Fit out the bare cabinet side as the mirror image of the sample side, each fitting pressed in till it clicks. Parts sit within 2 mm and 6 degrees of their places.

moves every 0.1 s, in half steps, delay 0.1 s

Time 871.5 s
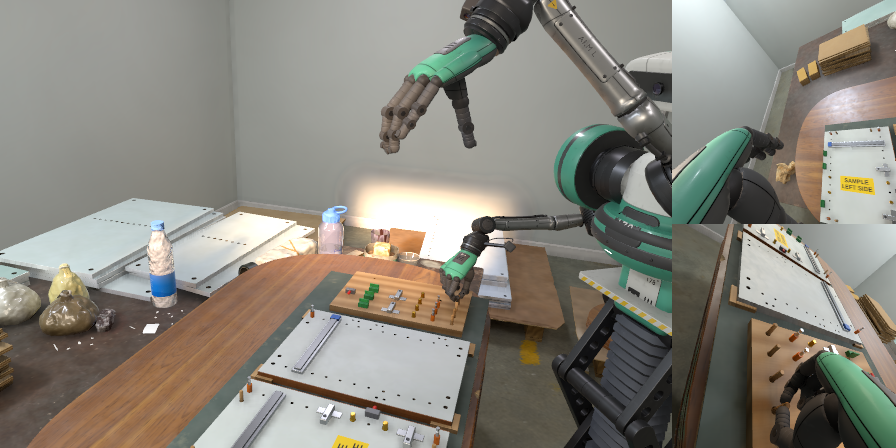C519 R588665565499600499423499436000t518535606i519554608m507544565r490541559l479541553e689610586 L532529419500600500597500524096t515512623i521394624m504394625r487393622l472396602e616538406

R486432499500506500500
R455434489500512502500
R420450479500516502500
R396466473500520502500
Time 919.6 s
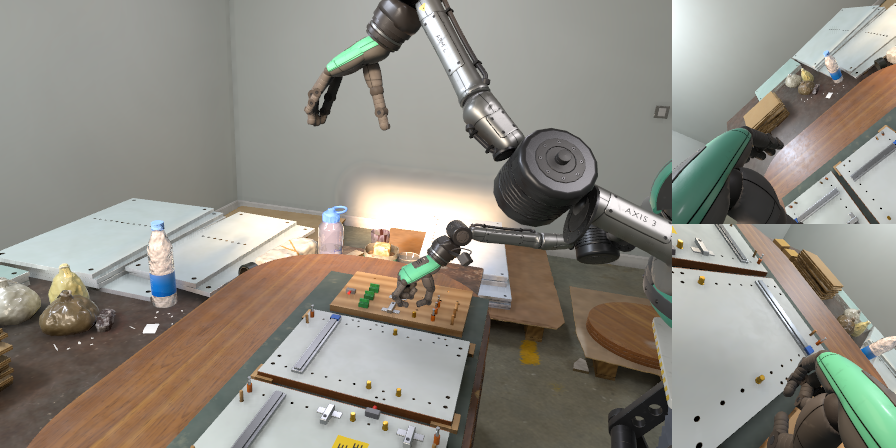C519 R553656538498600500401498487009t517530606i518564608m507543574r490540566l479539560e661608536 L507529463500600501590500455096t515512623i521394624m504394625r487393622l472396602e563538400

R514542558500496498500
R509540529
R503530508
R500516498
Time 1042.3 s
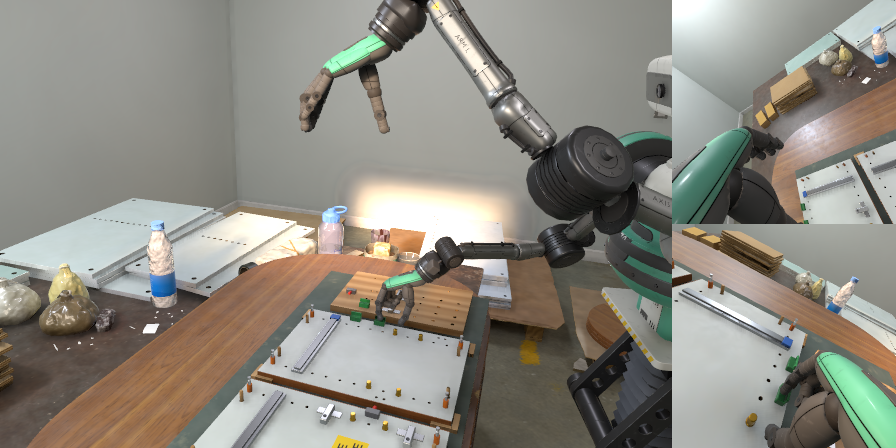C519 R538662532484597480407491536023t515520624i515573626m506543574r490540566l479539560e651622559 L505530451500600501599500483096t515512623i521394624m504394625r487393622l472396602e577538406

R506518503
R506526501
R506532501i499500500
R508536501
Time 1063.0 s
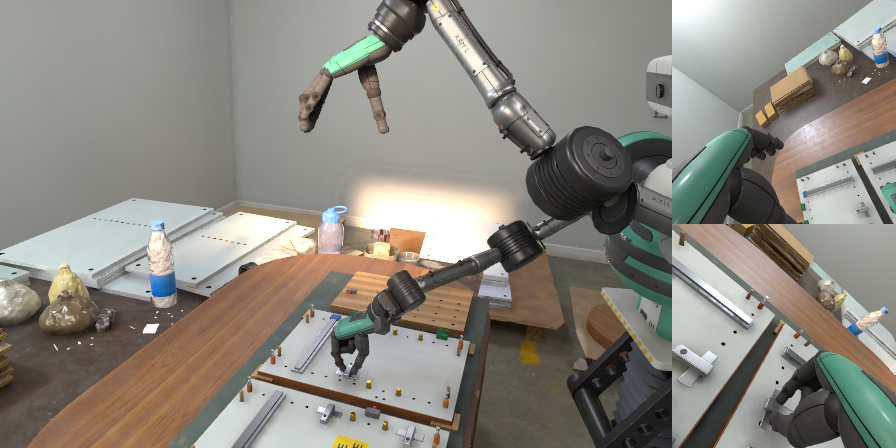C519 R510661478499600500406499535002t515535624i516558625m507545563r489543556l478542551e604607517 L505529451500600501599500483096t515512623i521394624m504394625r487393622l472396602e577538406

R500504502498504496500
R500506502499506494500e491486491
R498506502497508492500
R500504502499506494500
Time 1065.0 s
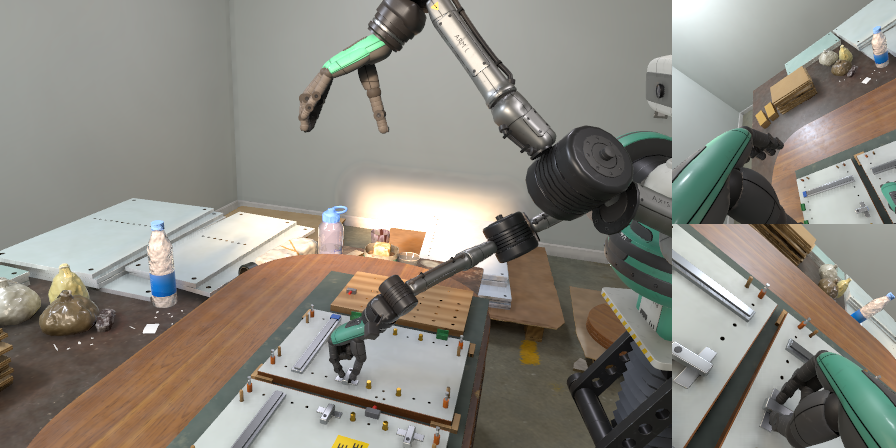C519 R510665478505600498409505540002t516535624i517558625m507545563r489543556l478542551e600601516 L505529451500600501599500483096t515512623i521394624m504394625r487393622l472396602e577538406

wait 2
R502506500
R502514502e498498502
R502520502e498496502
R504526504e498498500
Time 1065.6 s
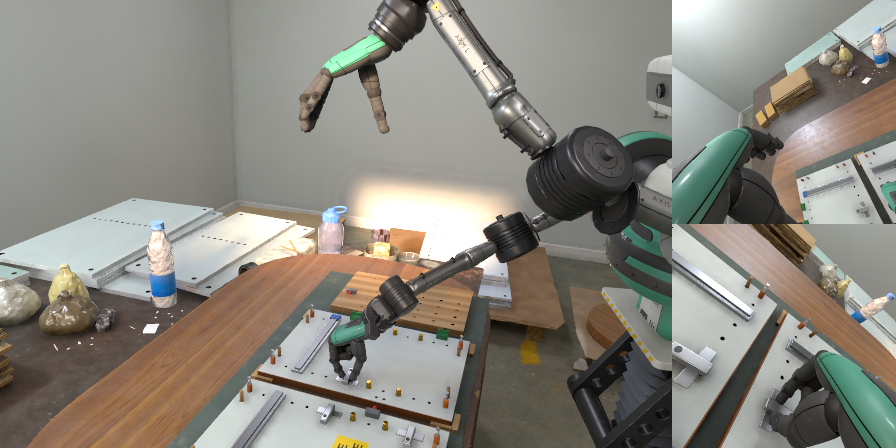C519 R510665478504600498409505540002t516534624i517558625m507545563r489543556l478542551e600600516 L505529451500600501599500483096t515512623i521394624m504394625r487393622l472396602e577538406

R506530505e500502498
R506534505t501514496i502488496e502502498
R506536505
hold
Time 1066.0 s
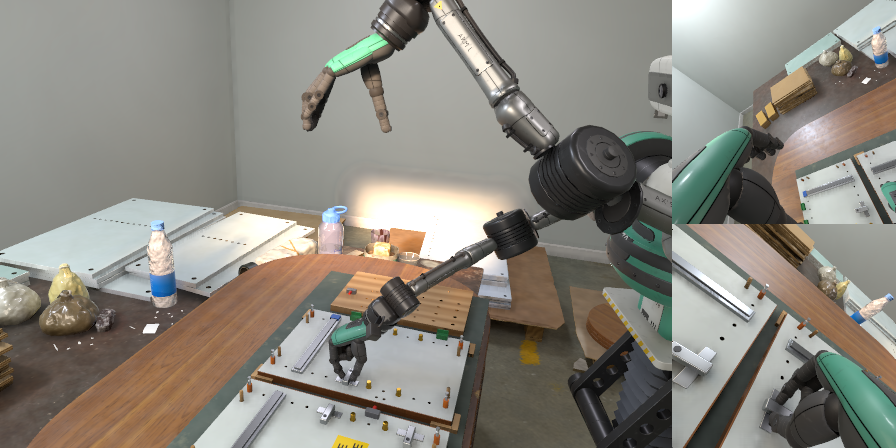C519 R510666478503600498408503540003t516533624i517557624m507545563r489543556l478542551e599599517 L506529451499600501599501483096t515512623i521394624m504394625r487393622l472396602e577538406

hold
hold
R504522502
R502512502e498494502
R498504502e496488502
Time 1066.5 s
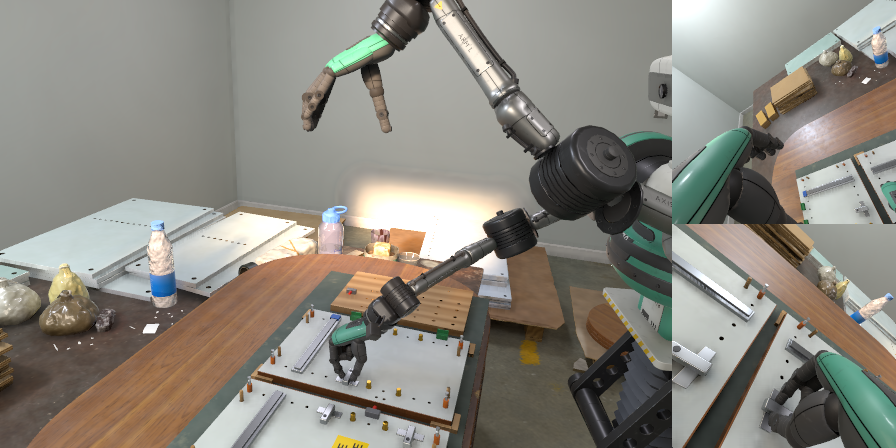C519 R510666478504600498409504540003t516534624i517557625m507545563r489543556l478542551e599599517 L505529451500600501599501483096t515512623i521394624m504394625r487393622l472396602e577538406

R498496500t500511497i500491497e494486501
Rt500504499i500497499
Rt501500500i500501500
R500496502t501499500i501502500
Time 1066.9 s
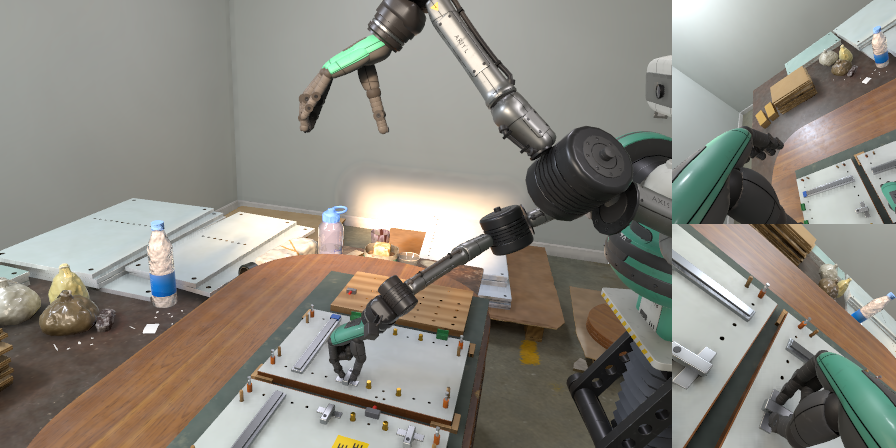C519 R510665478505600498409506540004t515532625i517558625m507545563r489543556l478542551e598597517 L505529451500600501599500483096t515512623i521394624m504394625r487393622l472396602e577538406

Rt500499500i500502500
Rt500498500i500502500
Rt500495499i500505500m500500502r500499501l500499501
Rt500496499i499505500m500499505r501497503
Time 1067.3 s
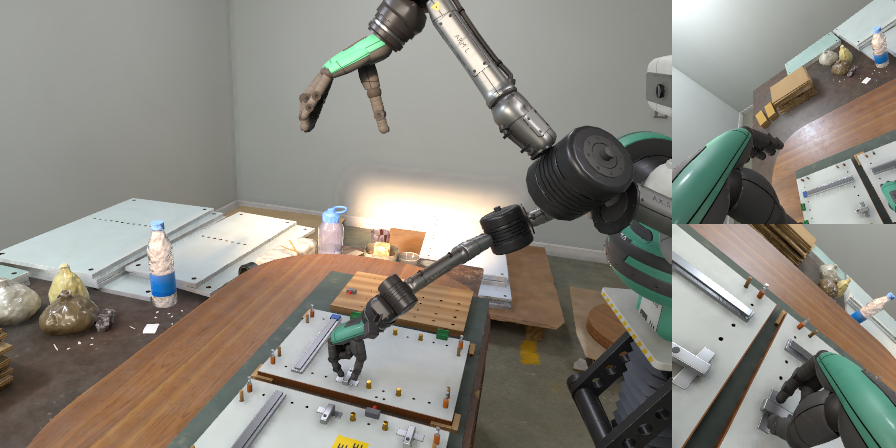C519 R510665478505600498409506540007t516530625i517560625m507545563r489543556l478542551e598597518 L505529451500600501599500483096t515512623i521394624m504394625r487393622l472396602e577538406

Ri498504500m500498507r500498506l501498505
Rt499499500i498503500m500499507l501499504
Rm499500505r500500503l501498504
R500496500r500501504l500500504
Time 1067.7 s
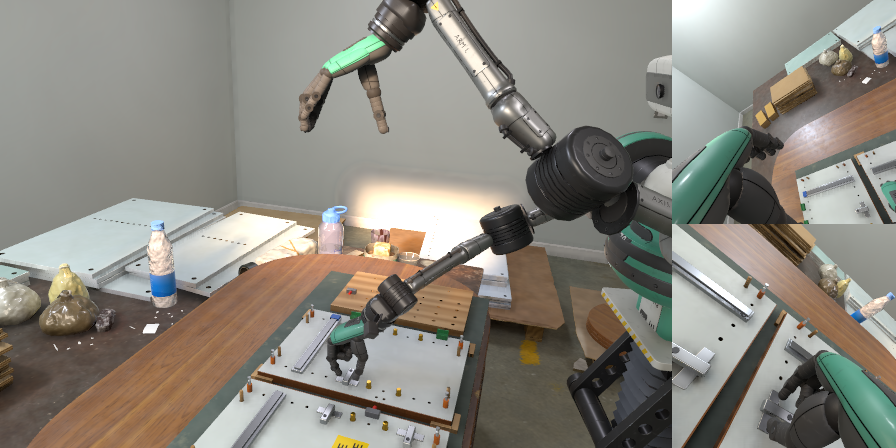C519 R510665478505600498409506540013t515527624i515566625m507543572r490540562l478539556e598597518 L505529451500600501599500483096t515512623i521394624m504394625r487393622l472396602e577538406

R500492500t500497500i500504500m500500502
R500482500t500494500i500507500m500500502r500500502l501500502
R500472502r500500502l501500501
R501456514
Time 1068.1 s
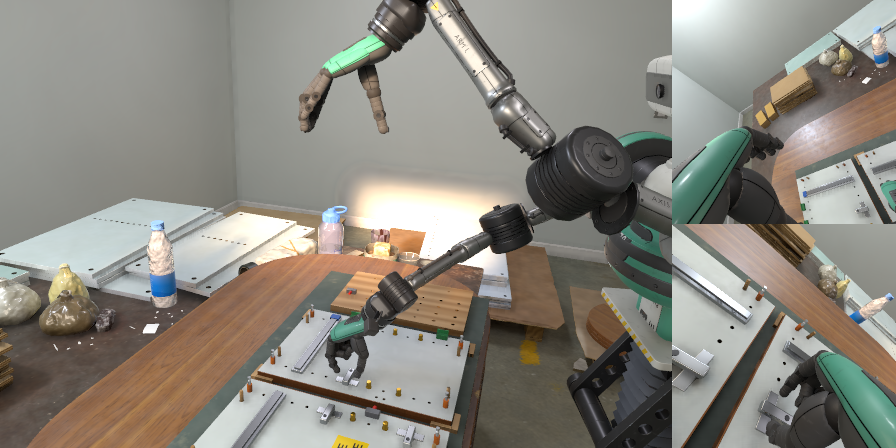C519 R510663478505600498409505540019t515523624i515571625m506543574r490541565l479539559e598596518 L505529451500600501599500483096t515512623i521394624m504394625r487393622l472396602e577538406

R503448532500500502500r500500501
R503452565
R504464593500498502500
R506476611e520490595
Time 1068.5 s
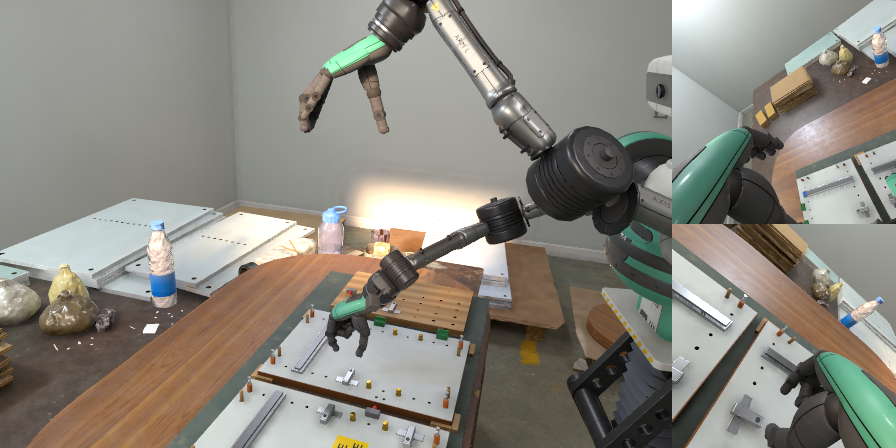C519 R510653487504600498409504540022t515521624i515573625m506544574r490541566l479539559e598595527 L505529451500600501599500483096t515512623i521394624m504394625r487393622l472396602e577538406

R506482613502498500500
R506484613502498500500
R506486613
R506490613500498502500
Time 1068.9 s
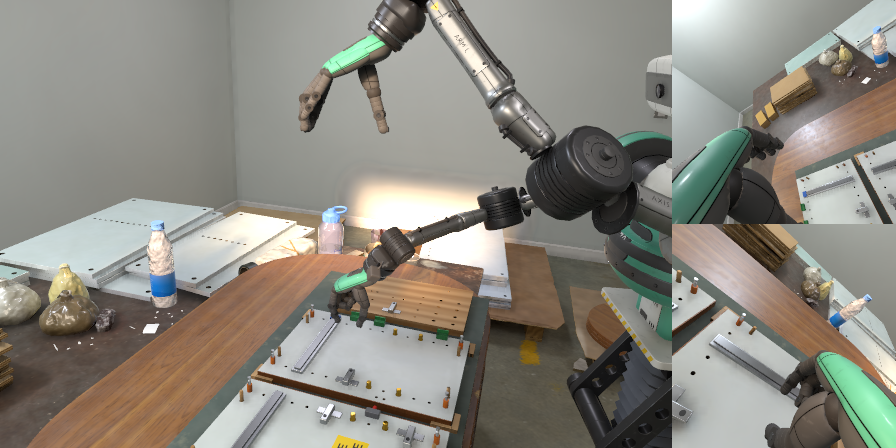C519 R511649513503600499408503539023t515521624i515574625m506544574r490541566l479539559e605593549 L505529451500600501599500483096t515512623i521394624m504394625r487393622l472396602e577538406

R506492613e537488566
R508498615e536486560
R506500615500498500500
R506506615500498502500
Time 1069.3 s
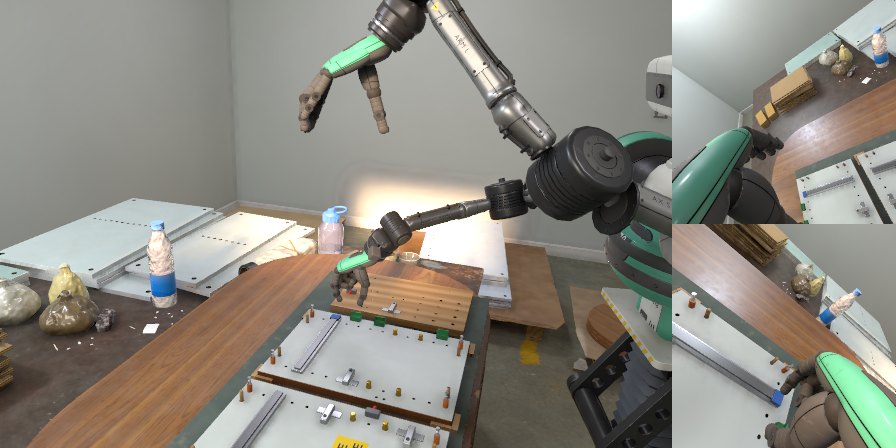C519 R512648533502600499407502538023t515521624i515574625m506544574r490541566l479539559e610591559 L505529451500600501599500483096t515512623i521394624m504394625r487393622l472396602e577538406

R506512613502498502500
R508516613
R506516611502498502500
R506518611e522492522
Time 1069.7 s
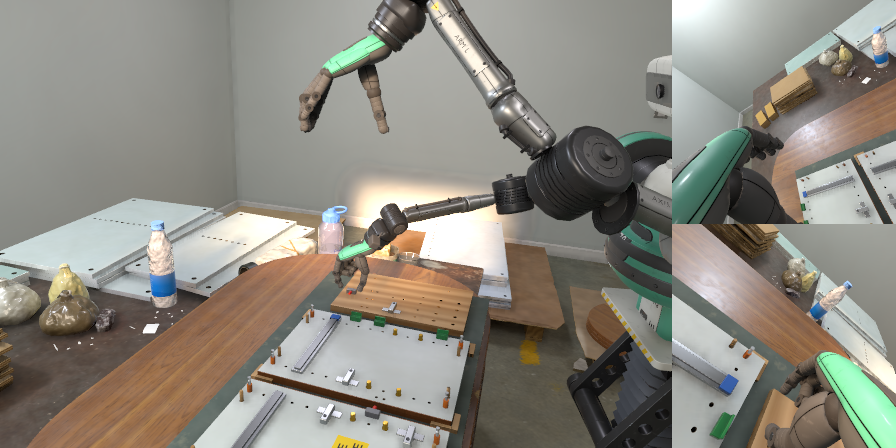C519 R514651558500600500407500536023t515521624i515574625m506544574r490541566l479539559e619590568 L505529451500600501599500483096t515512623i521394624m504394625r487393622l472396602e577538406

R507522607e516492516
R506526593500500502500
R507532571500498502500
R504532543
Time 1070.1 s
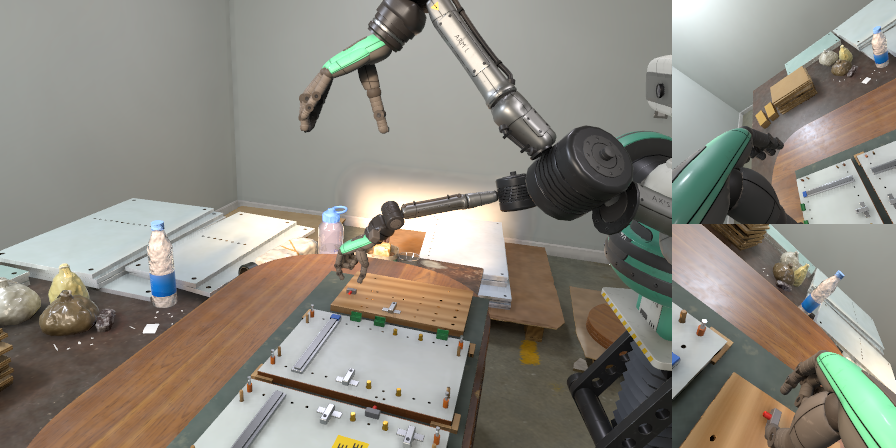C519 R515656577499600500406499535023t515521624i515574625m506544574r490541566l479539559e621590570 L505529451500600501599500483096t515512623i521394624m504394625r487393622l472396602e577538406

R502526518
R500516502
hold
hold
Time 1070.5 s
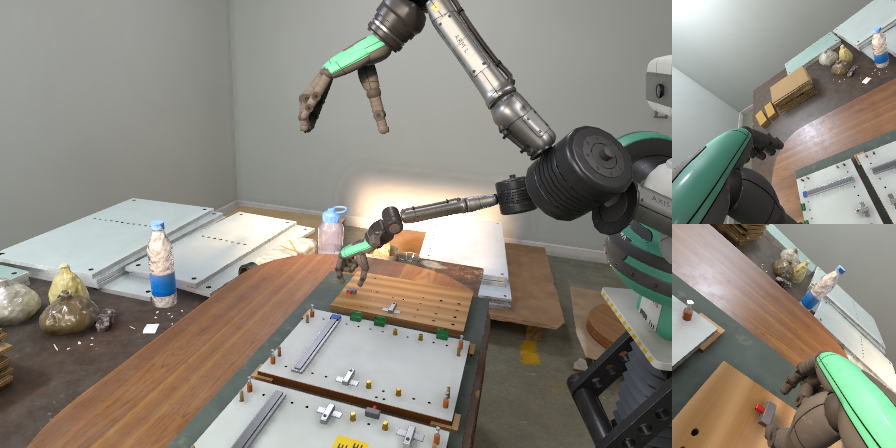C519 R515660580499600500406499535023t515521624i515574625m506544574r490541566l479539559e620591569 L505530451500600501599500483096t515512623i521394624m504394625r487393622l472396602e577538406

hold
hold
R502506498
R504514498
R504520498
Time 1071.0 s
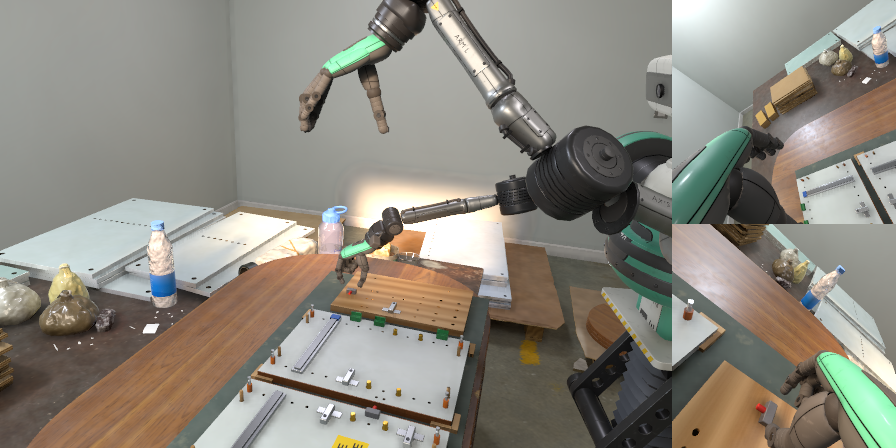C519 R515661580499600500406499535023t515521624i515574625m506544574r490541566l479539559e620591569 L505529451500600501599500483096t515512623i521394624m504394625r487393622l472396602e577538406

R502520498
R500518500
R500512500
R500506500
